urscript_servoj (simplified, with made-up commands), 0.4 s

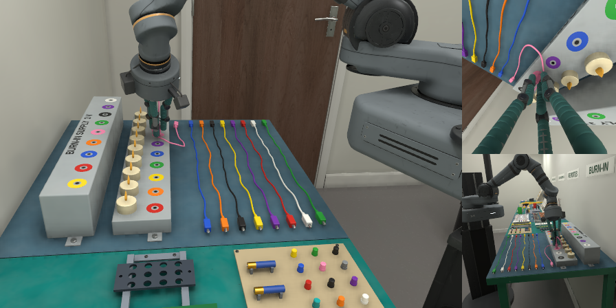R joints -34 -13 51 97 -60 39 27, 576 326 57, 41 -19 -89, -71 55 -44, 15. Torso joints 768. Base. Camera -219 686 415, 72 -54 -44, -57 -82 6
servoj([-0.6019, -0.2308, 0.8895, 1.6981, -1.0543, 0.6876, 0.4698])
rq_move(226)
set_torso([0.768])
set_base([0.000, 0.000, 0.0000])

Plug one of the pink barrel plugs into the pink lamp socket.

servoj([-0.5979, -0.2238, 0.9042, 1.6854, -1.0313, 0.6725, 0.4462])
rq_move(255)
set_torso([0.767])
set_base([0.000, 0.000, -0.0002])
